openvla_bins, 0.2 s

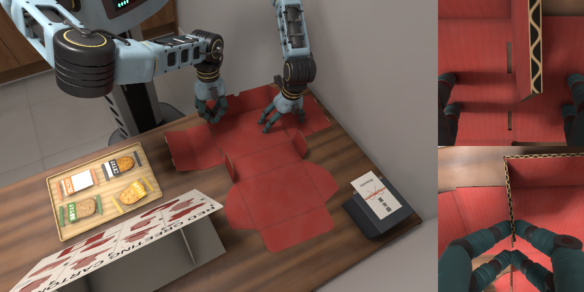R -20 -91 847, 5 69 72, 94 -27 19, 0, tips 18 -4 130, 19 8 131, -19 5 130, -19 -5 130. L 205 -85 933, -3 51 86, 94 -28 19, 112, tips 19 66 131, 19 -65 131, -19 -65 131, -19 66 131. Base. Camera 774, 3 -50 -87

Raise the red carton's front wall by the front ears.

131 140 130 143 123 131 1 128 128 128 128 128 128 128 128 128 128 128 128 128 128 128 128 128 128 228 127 127 128 128 128 128 128 128 128 128 128 128 128 128 128
